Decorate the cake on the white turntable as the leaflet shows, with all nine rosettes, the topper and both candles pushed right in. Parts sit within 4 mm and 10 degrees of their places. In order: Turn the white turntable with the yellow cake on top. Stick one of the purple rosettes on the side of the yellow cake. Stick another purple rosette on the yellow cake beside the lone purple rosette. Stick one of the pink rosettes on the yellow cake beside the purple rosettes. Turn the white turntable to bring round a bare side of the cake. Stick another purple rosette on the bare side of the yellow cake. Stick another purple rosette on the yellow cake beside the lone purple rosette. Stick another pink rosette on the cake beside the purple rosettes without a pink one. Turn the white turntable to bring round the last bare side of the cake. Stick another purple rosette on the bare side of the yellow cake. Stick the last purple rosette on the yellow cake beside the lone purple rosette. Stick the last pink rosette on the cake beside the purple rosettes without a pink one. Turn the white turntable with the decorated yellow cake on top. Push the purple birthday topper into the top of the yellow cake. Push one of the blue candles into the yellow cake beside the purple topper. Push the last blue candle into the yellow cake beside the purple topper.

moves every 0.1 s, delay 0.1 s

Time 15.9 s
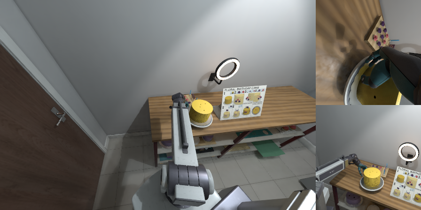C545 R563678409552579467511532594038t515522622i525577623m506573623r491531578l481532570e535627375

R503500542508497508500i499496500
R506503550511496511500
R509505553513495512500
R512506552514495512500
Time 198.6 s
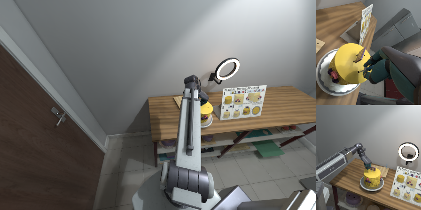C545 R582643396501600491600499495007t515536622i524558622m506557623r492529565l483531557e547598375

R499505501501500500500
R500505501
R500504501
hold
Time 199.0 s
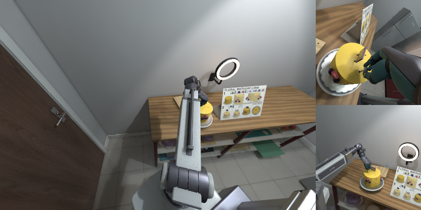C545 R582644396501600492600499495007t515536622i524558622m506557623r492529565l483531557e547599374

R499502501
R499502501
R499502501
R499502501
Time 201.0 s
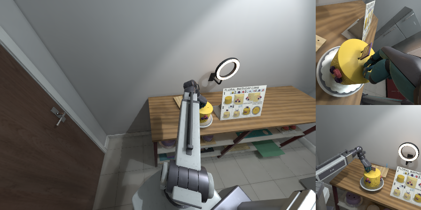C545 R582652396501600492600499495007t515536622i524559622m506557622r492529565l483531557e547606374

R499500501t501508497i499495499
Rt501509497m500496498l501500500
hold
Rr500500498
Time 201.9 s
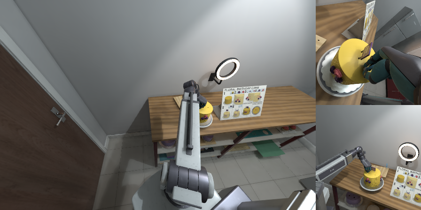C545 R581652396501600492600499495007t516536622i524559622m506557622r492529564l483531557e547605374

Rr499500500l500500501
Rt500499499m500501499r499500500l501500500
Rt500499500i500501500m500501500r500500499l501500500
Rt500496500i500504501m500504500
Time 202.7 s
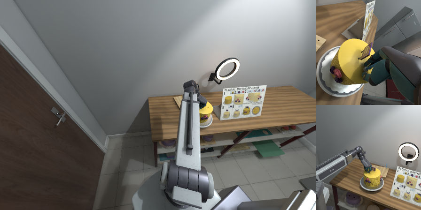C545 R582652396501600492600499495018t515530622i524564623m506563622r492529565l483530557e547605374

R499498501m500501500r500502509l500500506
Ri500499500l500501509
R499498501m500501500r500501504
Rr499501503l500501503
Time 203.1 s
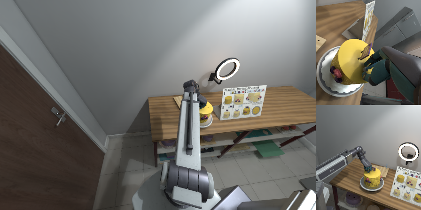C545 R582651396501600492600499495019t515530622i524565623m506564622r492530574l482531566e547605374

Rr499501503l500501502
Rl500501502
R500499499t500498500i500503500m500503500r500500502l500501502
R499494496t500496500i500505500m500505500r500500501l500501502
R499488492
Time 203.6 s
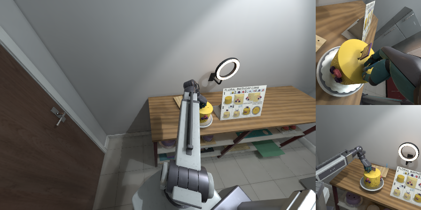C545 R582651396501600492600499495020t515530622i524565623m506565622r491531578l482532569e547605374

R499481488
R500474486
R503463489499498499500
R508456499499494499500
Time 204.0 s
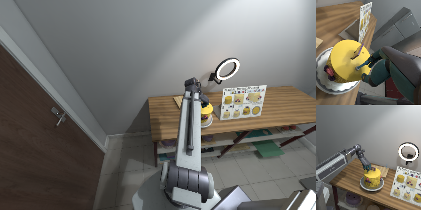C545 R582641390501600492600499496027t515527622i524569623m506569622r491531578l482533570e547595368

R513462522499487500500
R516477544499481500500
R517496557499478499500
R515512559499477499500
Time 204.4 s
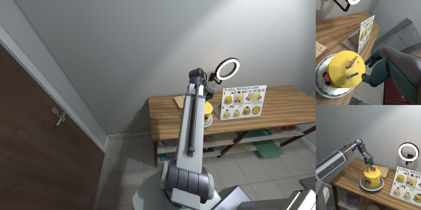C545 R588629403503599490598499518027t515527622i524569623m506569622r491531578l482533570e555587379

R512522558500477499500
R511528557501477500500
R510532557501477500500
R510533556500477499500
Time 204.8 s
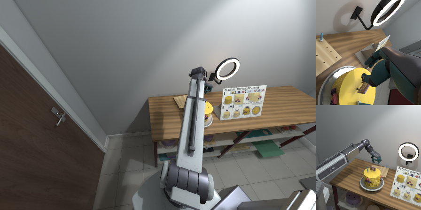C545 R593635422506599490590499544028t515527622i524569623m506569622r491531578l482533570e559592388

R510534554500478499500
R510535554501478499500
R509535553501479500500
R508536553501479500500
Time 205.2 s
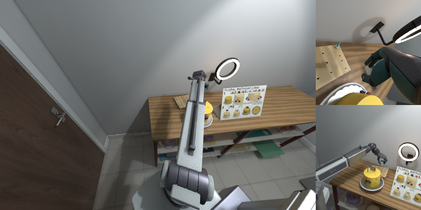C545 R598649445510599491571499570028t515527622i524569623m506569622r491531578l482533570e568603403

R507536552501479500500
R506537552501478500500
R502540550500478500500
R498541546500479499500
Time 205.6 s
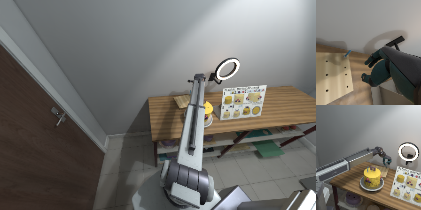C545 R602666469512599494543500590028t515527622i524569623m506569622r491531578l482533570e579619424

R491539535501482499500
R487535523501485500500
R487527512501489500500
R489517506501493500500
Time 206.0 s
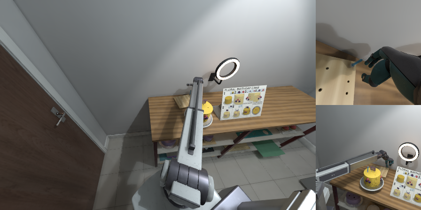C545 R599681482514599496519501598028t515527622i524569623m506569622r491531578l482533570e581631432

R493509502
hold
hold
hold
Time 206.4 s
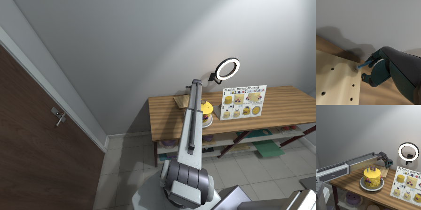C545 R597685483515599498515500599028t515527622i524569623m506569622r491531578l482533570e581633432

hold
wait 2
R494505501500499501500t500503500i500497500m500498500
R489511502t500505500i500495500m500496500
R488513502i500495500
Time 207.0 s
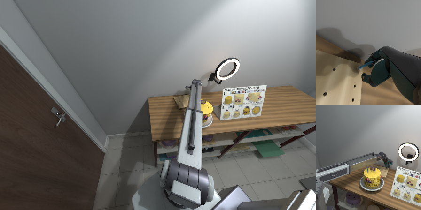C545 R595687483513599498515500599023t515529622i524566623m506567622r491531578l482533570e579635433

R490511501t500504500i500495499m500496500
R494507500t500504500i500495499m500496500
Rm500496500
Rt500504500m500496500
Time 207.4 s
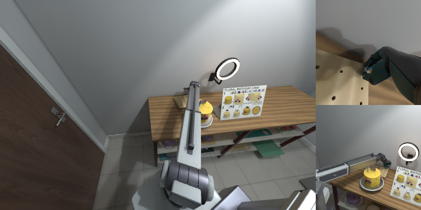C545 R593690483514599498515500599012t515534622i524560622m506562622r491531578l482533570e577638433

Rm500496500
Rt500504500m500496500
Rt500499500m500496500
R499500501i499501500m500501500
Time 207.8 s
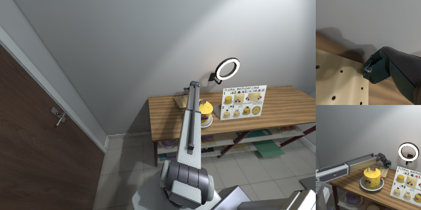C545 R593690483514599498515500599009t515535622i524560622m506559623r491531578l482533570e577638433

Rt500505498i499502500m500499499r500500499
Rt501511496i499500500m500497498r500499496l501499497
Ri500498500m500495498l502499496
Ri500498500r500499496
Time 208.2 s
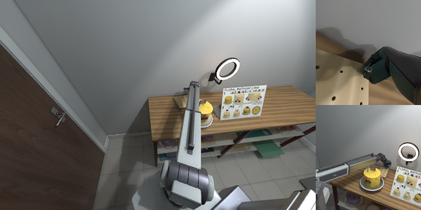C545 R593690484514599498515500599008t515537621i523561622m507559622r491531576l482532567e577638433

Rt501509497m499495498r500499496l502500496
Rr500499496l501499496
Ri499498499r500499496l501499496
Rr500499496l500499496
Rt501510496r500499496l500500496
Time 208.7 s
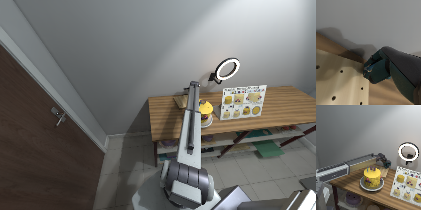C545 R593690484514599498515500599007t515537621i523561622m506558622r492529571l484531561e577638433

Rt501510497r500499496
R499498500r500500496l500500498
R499492501i500497500r500500496
R499486501
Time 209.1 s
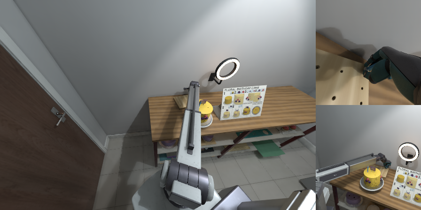C545 R593689484514599498515500599007t516538621i523562622m506558622r492528567l483531558e577637433

R499481498500501500500
R499478494500502500500t500508497i499494499m500494498r500500497
R500473484500503500500
R501469473500504500500
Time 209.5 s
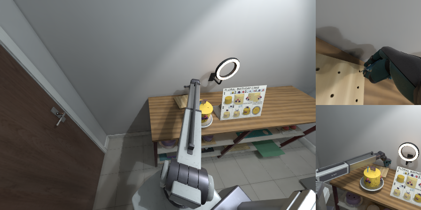C545 R592681482513599498517500599006t516538621i523561623m506558622r492528565l483531557e576628429

R503465463500504500500
R505463457500504500500t500510496i499496499r500501498
R508463454500505500500
R510464453499505500500
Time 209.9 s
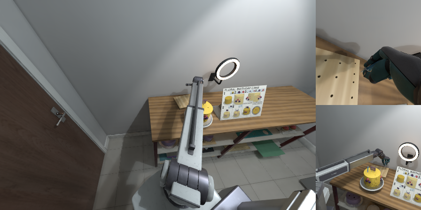C545 R594668468513599498522499598006t515537622i523560622m506558622r492528564l483531557e576619417

R513465452499506500500
R515467453500507500500
R517469452500508500500
R518471451499509501500
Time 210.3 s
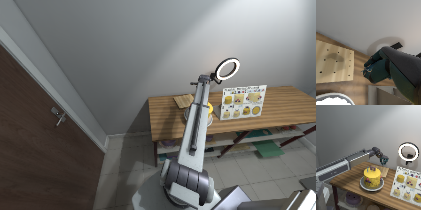C545 R600651445513599498532498595006t515538621i523560622m506558622r492529564l483531557e578604393

R519473451499510501500
R519476450500512500500
R516481447500514500500
R511487445500516500500
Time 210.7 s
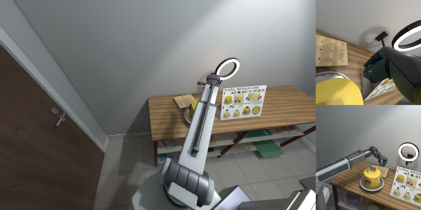C545 R607642426511599497544498590006t515538621i523560622m506558622r492529564l483531557e580597379

R501496448500516500500
R491504455500514500500
R485508466499512500500
R484509478499509500500
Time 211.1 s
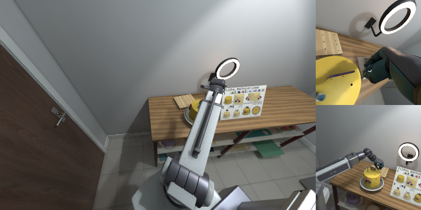C545 R607640402510599496564497577006t515538621i523560622m506558622r492529564l483531557e573597359

R489508489499506500500
R494505496499503500500
R497502500t499509497
R498501501500501501500
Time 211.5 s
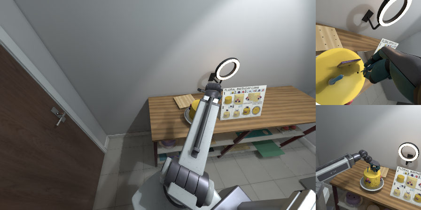C545 R603642398510599495570497572006t515538621i523560622m506558622r492529564l483531557e569599357

R499500501
R500500501500500500500
hold
hold
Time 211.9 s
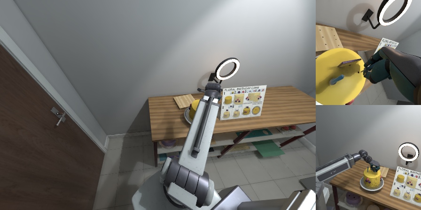C545 R603642398509599495570497571007t514537622i523560622m506558622r492529564l483531557e569599357

hold
hold
R499500500501505500500
R498500500502509500500
R498500500502512499500
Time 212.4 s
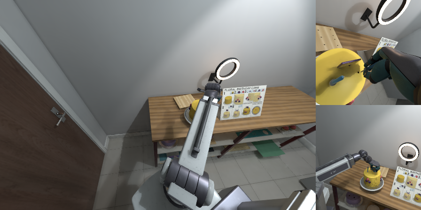C545 R603642398509600496575496566007t514537622i523560622m506558622r492529564l483531557e568599357

R499500500502513499500t501510496m500496498
R498501501503513500500
R498501501503512500500
R499500500502509500500
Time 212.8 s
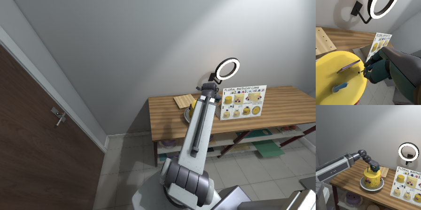C545 R602643398508600498584494553006t514537621i523560622m506558622r492529564l483531557e566600359

R499500500501507500500
hold
hold
hold
